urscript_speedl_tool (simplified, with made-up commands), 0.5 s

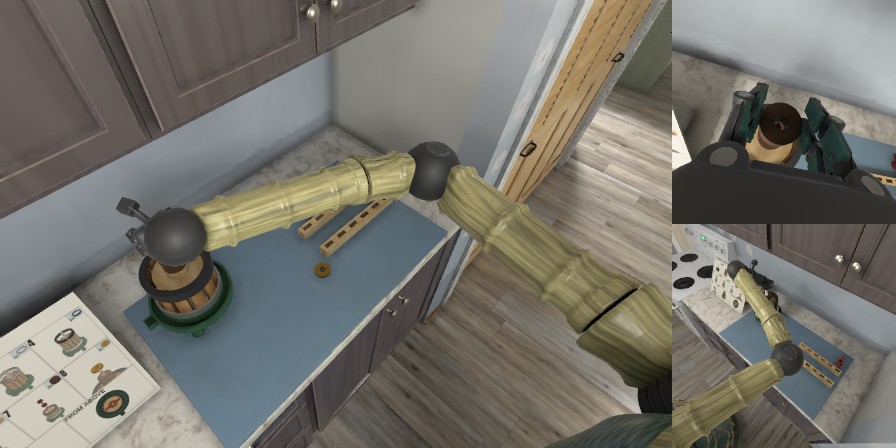R -361 605 469, -54 64 55, 70 -2 71, 50. Base. Camera 923, 0 78 63, 100 0 0

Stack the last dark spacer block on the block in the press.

speedl(in_tool([-0.047, -0.001, 0.038, 0.00, 0.00, 0.00]), a=5)
rq_move(162)
set_base([0.000, 0.000, 0.000])
